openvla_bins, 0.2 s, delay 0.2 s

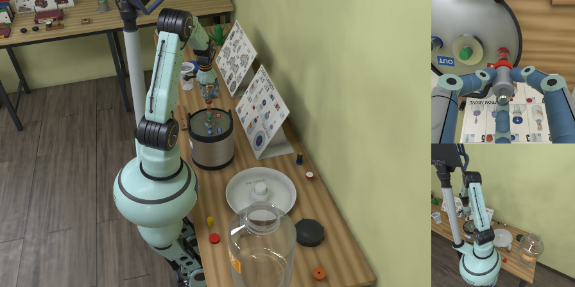R -34 -219 1935, 6 73 68, 31 -66 68, 20, tips 0 -18 146, 15 9 147, -17 9 147. Base. Camera 1460, -6 -74 -67

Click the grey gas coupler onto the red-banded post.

129 136 135 128 127 127 9 128 128 128 128 128 128 128 128 128 128 128 128
